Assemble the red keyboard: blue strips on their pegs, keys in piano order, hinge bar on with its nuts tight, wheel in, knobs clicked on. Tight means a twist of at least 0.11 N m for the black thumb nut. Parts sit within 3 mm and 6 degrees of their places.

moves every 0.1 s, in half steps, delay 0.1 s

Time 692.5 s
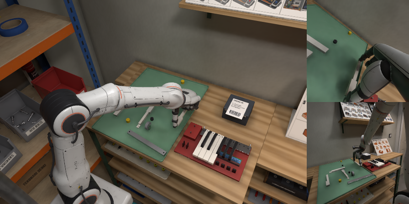C546 R519714438501600502552497585093t521488676i522643677m509563589r486560580l469559573e433605346

R546446432503500510500
R554468419505500511500
R558480414505500511500
R560492414505500511500
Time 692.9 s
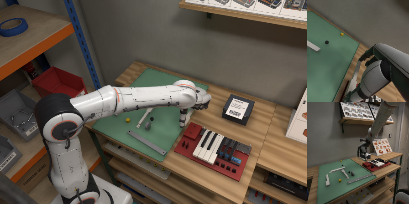C546 R529704424494600506552498585093t521488676i522643677m509563589r486560580l469559573e434605343

R561498412505500511500
R559500412505500511500
R557500412503502510500
R557504412503502510500
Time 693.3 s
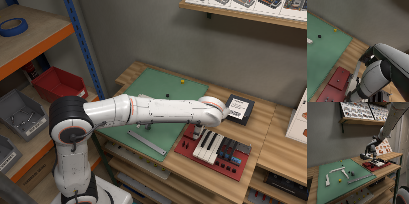C546 R541703405486598511553498585093t521488676i522643677m509563589r486560580l469559573e444607341

R558508414503500512500
R556514418503500510500
R547520428503500506500
R530526450
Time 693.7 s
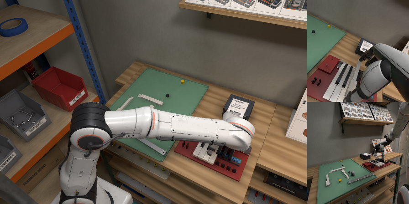C546 R554705387479597515553498585093t521488676i522643677m509563589r486560580l469559573e457612338

R513530478t501510502m500501500r499501499
R503520496498500500500
hold
hold
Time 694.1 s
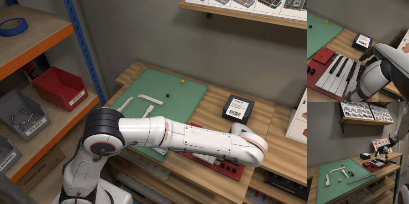C546 R557711382478596515553499585094t522489676i522643677m509564589r485561580l469559573e461614337

hold
hold
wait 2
R496496501
hold
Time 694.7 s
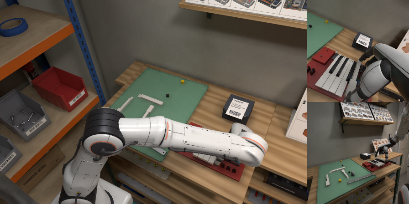C546 R557710382478596515553499585094t522489676i522643677m509564589r485561580l469559573e460614337

hold
R498500500
hold
R498500500502500500500
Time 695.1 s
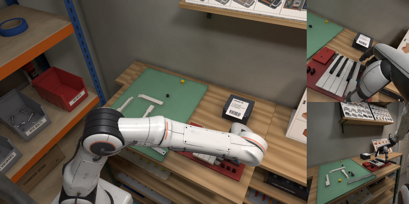C546 R557710382478596515553499585094t522489676i522643677m509564589r485561580l469559573e460614337

R496504501
R496508499502502502500
R496508501
R498506500502500500500t500511503
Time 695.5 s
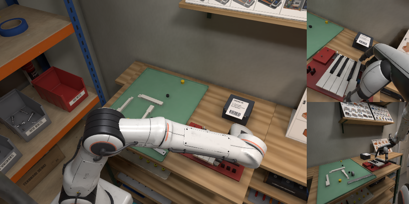C546 R556712383478596516554498584094t522489676i522643677m509564589r485561580l469559573e461614337

R500504500
R500504498
R500502498
R498502498498500496500
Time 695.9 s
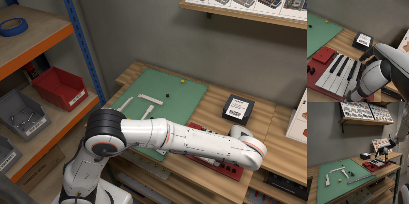C546 R556713382478596517553498584093t522489677i522643677m509564589r485561580l469559573e461614337

R496500501495500493500
R492500503493500489500
R491502505490500483500
R491502505490500481500
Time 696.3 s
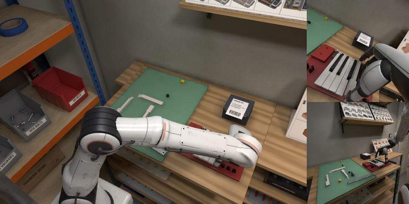C546 R556714382486598511553498585093t522489677i522643677m509564589r485561580l469559573e457612338

R489502505487500479500
R491500505487500479500t500506501i500497500
R495502505492500487500
R499504504497498494500t500505501
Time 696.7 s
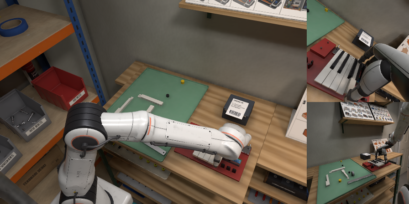C546 R555714383499600503553498585084t521493678i522633679m509564589r485561580l469559573e449609339

R498508502t500506501i500498500
R500500500500500500500
R500498502
Ri500497501
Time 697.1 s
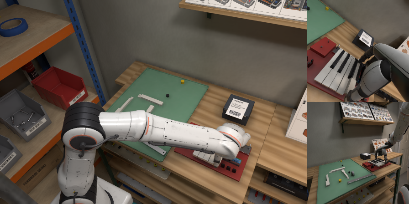C546 R555715383499600503552498585084t521493677i522633679m509564589r485561580l469559573e449609339

hold
Rt501507501
hold
hold
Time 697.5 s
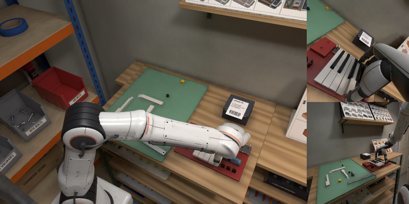C546 R555714383499600503552498585084t521493677i522632680m509564589r485561580l469559573e449609339

hold
Ri500498500
hold
R498494502
R498486502
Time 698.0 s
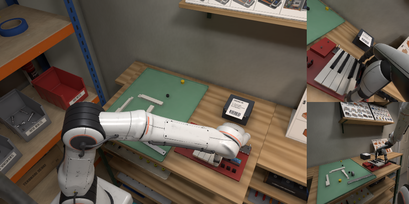C546 R555714383499600503552498585083t521493677i522632679m509564589r485561580l469559573e449609339

R500482502t501507501i500498500
R500480502
R500486502t500500499i499508498m500499504r500499503l501499502
Rm500498512r500497510l501497508
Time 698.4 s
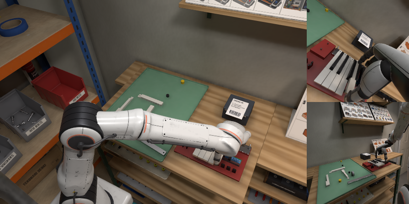C546 R555711383499600503552498585081t521495677i522631679m509564590r485560580l469559573e447608338

Ri500507499m500499511l501497508
R498498500m500500509
R498498500i500501500m500500507r500500503l500500502
R498500500t501496501i500506500r500500503l500500502
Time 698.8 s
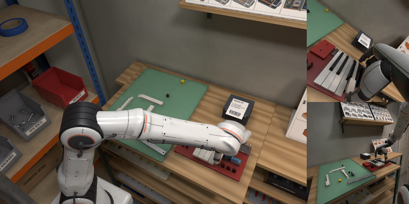C546 R555711383499600503552498585086t521493676i521638678m509562603r486558590l469556581e448608339

R500504500t501492499i500510498r500500503l500500502
R500506500t500491498r500500503l501500502
R498504500t500496499l501500502
R498504500i500501500
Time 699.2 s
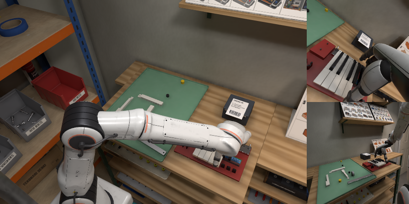C546 R555712383499600503552498585099t521485675i521648676m509562606r486558593l470556584e448609339

R498504500
R500504502
R500502502
hold
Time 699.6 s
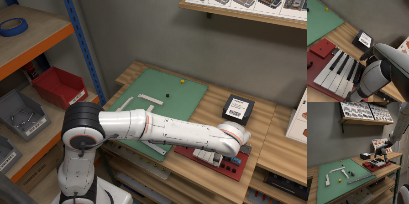C546 R556713383499600503552498585099t522485675i521648676m509562606r486558594l470556584e449609339

hold
R491478505500502500500
R481460512500508500500
R461458527500522498500
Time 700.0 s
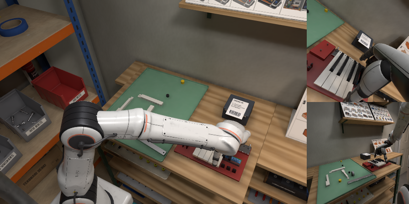C546 R553708385499600503557498582099t522485675i521648676m509562606r486558594l470556584e445608339

R444468539500536500500
R446478539498540500500
R459488527498536500500
R467494524500534500500
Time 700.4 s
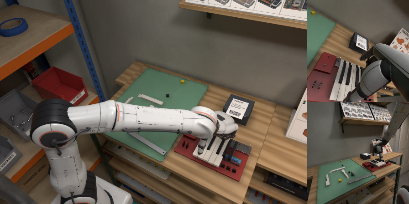C546 R543704393500600503578498562099t522485675i521648676m509562606r486558594l470556584e429604338

R471496522500532500500
R472496520500530500500
R472496520500528500500
R472498520500528500500
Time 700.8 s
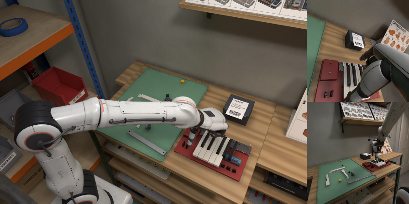C546 R537704397501600503590498543099t522485675i521648676m509562606r486558594l470556584e421604336

R474500519498528500500
R474500521498530500500
R472500522500532500500
R470500520500532500500
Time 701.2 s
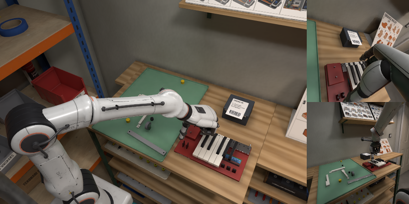C546 R532704402502600503597497524099t522485675i521648676m509562606r486558594l470556584e418604334

R469500522498534502500
R462500531498542502500
R456500536498552500500
R450500539498558500500
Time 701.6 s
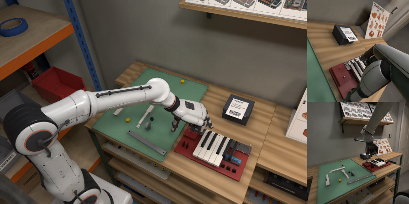C546 R522703409504600501599497485099t522485675i521648676m509562606r486558594l470556584e420604336

R447500541498560502500
R447502541499558504500
R447504541499560504500
R446504539499560506500
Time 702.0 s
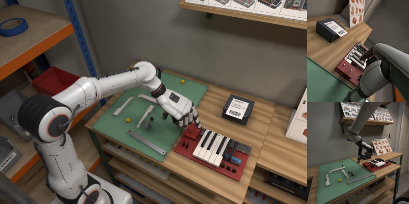C546 R511703418505600500582496443099t522485675i521648676m509562606r486558594l470556584e426605347

R445504541499560506500
R445504541499560506500
R445504541501560506500
R446504539501558506500
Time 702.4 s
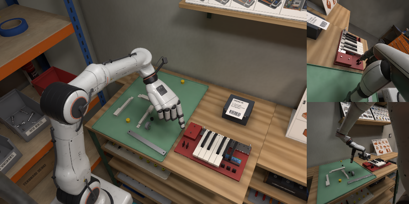C546 R499703427504600499548497412099t522485675i521648676m509562606r486558594l470556584e433609363

R444502539501560506500
R444504539501562506500
R444504539501560506500
R446508539501560506500
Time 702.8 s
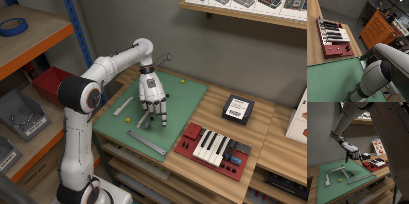C546 R489704434503600498509497400099t522485675i521648676m509562606r486558594l470556584e437616376

R446512539501560506500
R445520541503560506500
R443528541503558506500
R450548535503544506500
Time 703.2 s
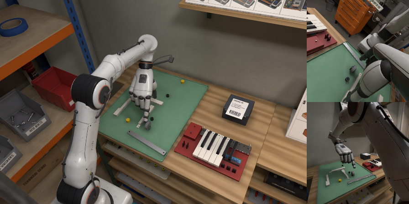C546 R477708444502600496464497407099t522485675i521648676m509562606r486558594l470556584e442623386

R463564527505530505500
R478560515505516505500
R493542505
R498520500
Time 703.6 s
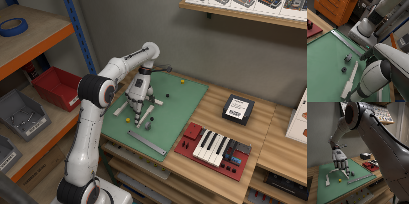C546 R471720448500600497451497413099t522485675i521648676m509562606r486558594l470556584e443627390

hold
hold
hold
hold
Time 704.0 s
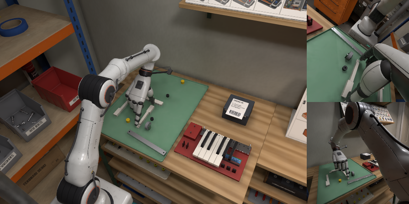C546 R471721448499600498451498413099t522485675i521648676m509562606r486558594l470556584e443627390

hold
R501500496
hold
R501498496
hold
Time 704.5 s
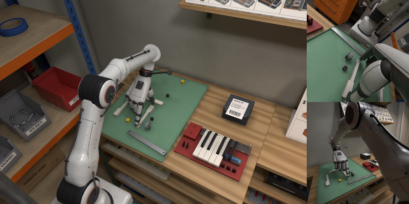C546 R471721447499600498452498413099t522485675i521648676m509562606r486558594l470556584e443627390

hold
hold
R504510498
R506520497
R504516498
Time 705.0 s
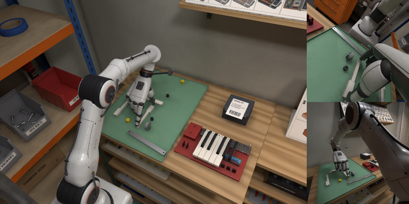C546 R472723447499600498452498413099t522484675i521648676m509562606r486558594l470556584e444627390

hold
hold
Rt499507501i500498501
Rt500509502i500492502
Rt500508501i500491502
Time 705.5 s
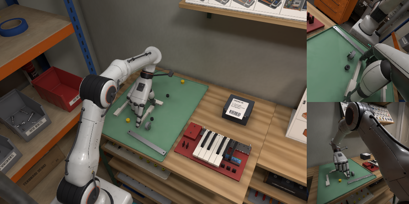C546 R472724447499600498452498413095t521488676i521647677m509562606r486558594l470556584e444627390

Rt500503501i500499500m500500499
Rt500508502i500497501m500500496r500500497l500500498
Rt500510503i500496502m500499495r500500496l501500496
Rt500510502i500490503m500500495r500500496
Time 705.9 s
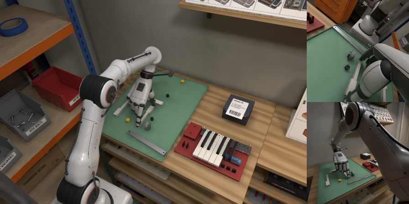C546 R472724447499600498452498413092t522491677i521647677m509562603r486558592l470556583e444627390

Rt500510501m500500495r500500496l501501496
Rm500500495r500500496l501501496
Rt500512501m500500496r500501496
Ri500493502m500500496r500501496l500501497
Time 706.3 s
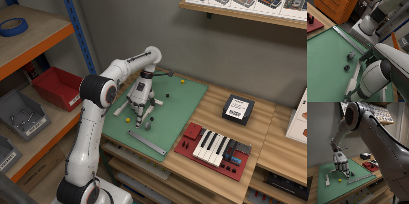C546 R472724447499600498452497413091t521490676i521644678m509562597r486557587l470557578e444628391

R502496498m500500496r500501496l500501497
R502478498m500500496r500501496l500501497
R503454496m500501496r500501496l500501497
R514428484502490498500
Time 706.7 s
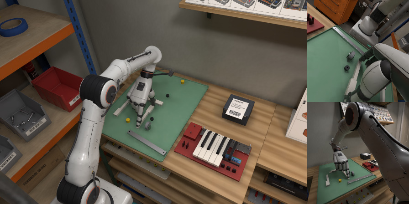C546 R472721447499600498452498413091t521490676i521644678m509562592r486559582l470558574e444626389

R529420472500478498500m500502498r499502498l500501498
R544438462498462496500
R555462455497446494500
R557480453497440492500
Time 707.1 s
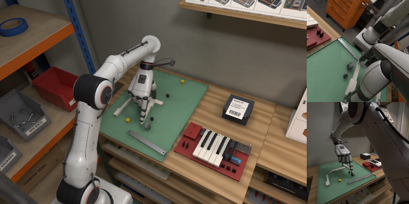C546 R482706440501600499478499402092t521490676i521644678m509564589r485560580l469559572e441620382

R555488453497438490500
R553494455497438490500
R553496455499438492500
R555496453499440492500
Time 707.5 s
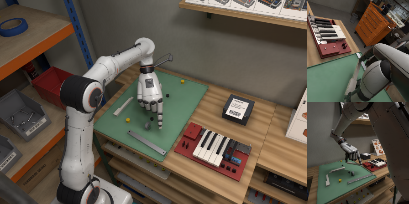C546 R493704431506600500519499402092t521490676i521644678m509564589r485560580l469559572e435612370

R556496451501438490500
R555498453501438490500
R555498453503438492500
R557498453503438494500
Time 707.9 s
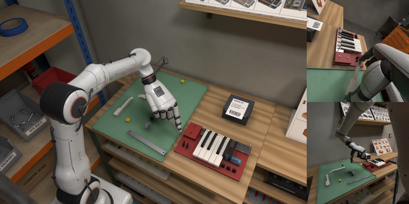C546 R507704421509599506566499425092t521490676i521644678m509564589r485560580l469559572e428606352

R556496451503438494500
R555498453505440491500
R555498453505440493500
R553498453505442495500
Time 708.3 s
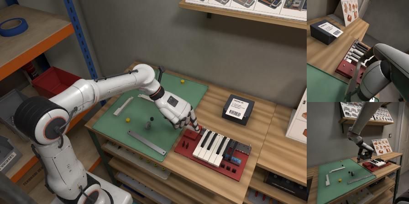C546 R517704412507599512591499458092t521490676i521644678m509564589r485560580l469559572e420604336

R551498455505444495500
R542498464505454495500
R531496474505468495500
R526496479503474496500
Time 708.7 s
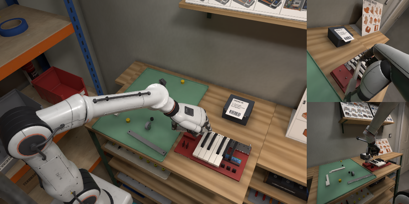C546 R528704404501598518600499498092t521490676i521644678m509564589r485560580l469559572e415604332

R524498479503474496500
R524500479504476498500
R526498481502478498500
R526498483502478498500
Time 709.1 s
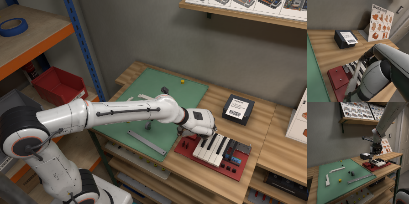C546 R533704400499598519598498517092t521490676i521644678m509564589r485560580l469559572e416604334

R522498481504478499500
R522498481504478499500
R522498483502476500500
R526500481502474500500
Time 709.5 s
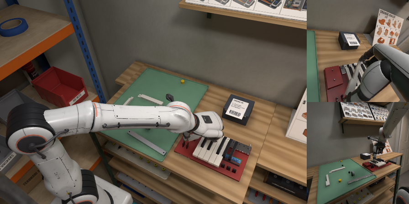C546 R538704396495598520594498534092t521490676i521644678m509564589r485560580l469559572e421604336

R529500478502470500500t500513503i500494502r500501499
R531500476504468499500
R533500476504466501500
R542500468504456501500
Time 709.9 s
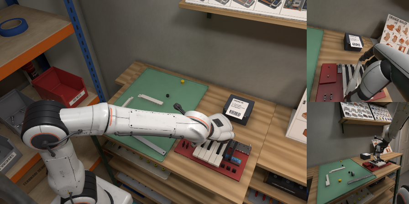C546 R544704391489597521583497556091t521493677i521647677m509564589r486561579l469559572e432605338

R552504461504448501500
R564512452502452502500
R570520447502460504500t500509501
R553526459502474504500
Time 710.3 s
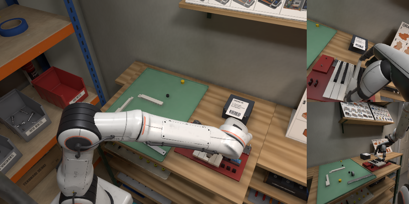C546 R556706383482597517561497579091t521493677i521647677m509564589r486561579l469559572e457612337

R528532478
R505522493
hold
hold
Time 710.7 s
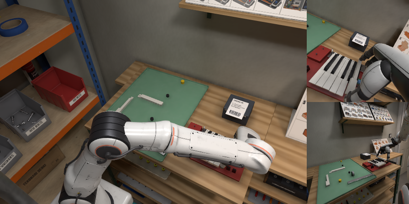C546 R561711378479596517554497584091t521493676i521647677m509564589r486561579l469559572e463615336

R498498500
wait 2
R496498501
R496498502
R496498502
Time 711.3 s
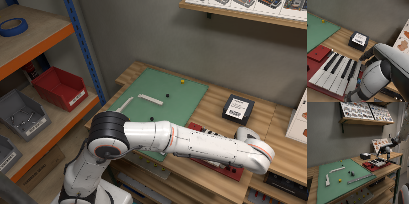C546 R561711379479596517554497584091t521493676i521647677m509564589r486561579l469559572e463615336

hold
hold
hold
R498500498500498502500
R498504496499496504500
